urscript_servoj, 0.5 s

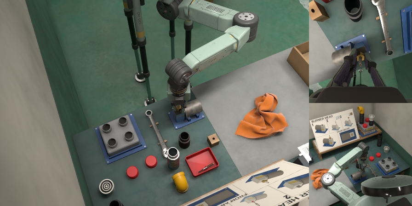R joints -35 100 78 107 77 98 126, 664 -154 107, 0 0 -100, -35 -94 0, 19. Torso joints 586. Camera 1213 -384 1184, -49 12 -87, 35 93 -7
servoj([-0.6193, 1.7429, 1.3612, 1.8747, 1.3388, 1.7183, 2.2037])
rq_move(215)
set_torso([0.586])

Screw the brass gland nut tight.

servoj([-0.6245, 1.7379, 1.3569, 1.8790, 1.3412, 1.7140, 2.2151])
rq_move(188)
